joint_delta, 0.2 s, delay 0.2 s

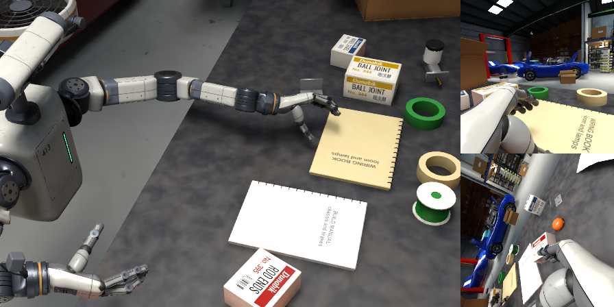R joints 14 60 35 107 -78 73 -91, 435 -302 213, 36 93 3, 85 -32 -42, 96, tips 15 -12 123, 21 106 124, 4 106 125, -13 107 122, -28 104 102. L joints 72 45 -61 67 15 -42 95, 715 345 67, 74 -12 -66, -55 -68 -49, 82, tips 15 2 125, 21 -95 125, 4 -95 125, -13 -96 122, -28 -96 106. Torso joints 452. Camera 859 -894 1066, -24 71 -67, 96 29 -3

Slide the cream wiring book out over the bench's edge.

R501501499499500500500500 L509499540382622545494514t500508499i500492500m500492500r500492500l500493497
